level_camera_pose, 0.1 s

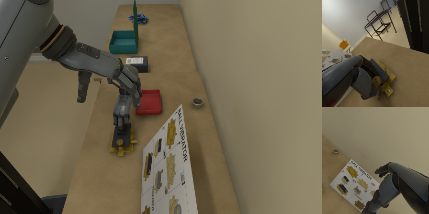R -117 304 370, 0 100 0, 99 0 12, 96, tips 17 -13 122, 29 106 123, 6 107 125, -18 107 121. L -178 714 675, 1 100 0, 19 0 98, 33, tips 17 -22 123, 26 -71 125, 6 -71 124, -13 -40 66. Base. Camera 778, 0 68 74, 100 1 0
R471576343500600500599500512096t500500500i500500500m500500500r500500500 L455678419501600500519500598033t500500500i500500500m500500500r500500500 B500500500

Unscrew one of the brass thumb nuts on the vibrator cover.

R471576342500600500599500512096 L455678419500600500563500578032t500498500i500501500m500501500
